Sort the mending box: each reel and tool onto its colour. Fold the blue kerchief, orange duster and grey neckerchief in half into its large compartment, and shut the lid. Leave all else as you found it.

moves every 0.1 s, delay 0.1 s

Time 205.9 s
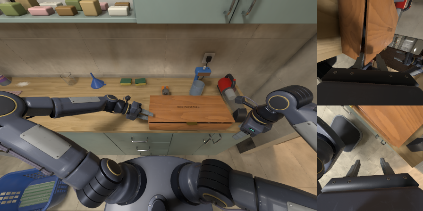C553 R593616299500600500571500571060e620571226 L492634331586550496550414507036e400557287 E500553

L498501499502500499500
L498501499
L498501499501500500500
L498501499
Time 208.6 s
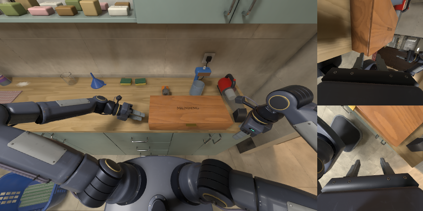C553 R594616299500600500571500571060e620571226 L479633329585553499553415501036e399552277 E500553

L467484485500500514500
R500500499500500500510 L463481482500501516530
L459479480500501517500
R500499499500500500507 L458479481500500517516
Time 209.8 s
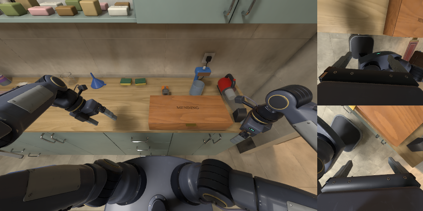C553 R593616299500600500571501571109e620571227 L440613312541591499591459500110e442531245 E500553

hold
hold
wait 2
L499500500
L499501501
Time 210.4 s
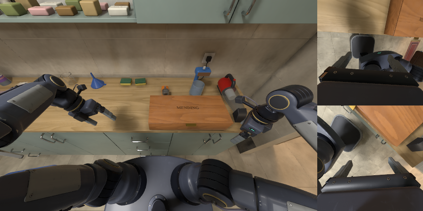C553 R593616299500600500571501571109e620571227 L439612312541591499591459500110e442531245 E500553

hold
hold
hold
hold
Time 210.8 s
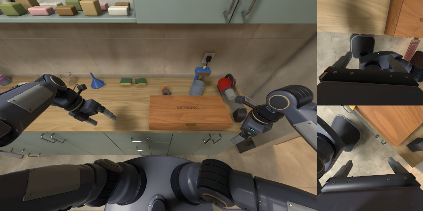C553 R593616299500600500571501571109e620571227 L439613312541591499591459500110e442531245 E500553

hold
hold
hold
hold
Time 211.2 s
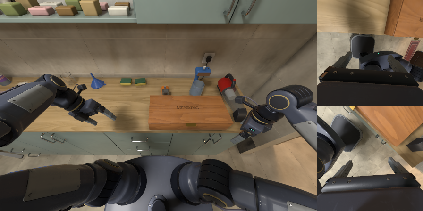C553 R593616299500600500571501571109e620571227 L439613312541591499591459500110e442531245 E500553

hold
hold
hold
hold
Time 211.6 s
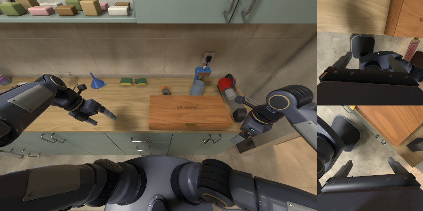C553 R593616299500600500571501571109e620571227 L439613312541591499591459500110e442531245 E500553

done
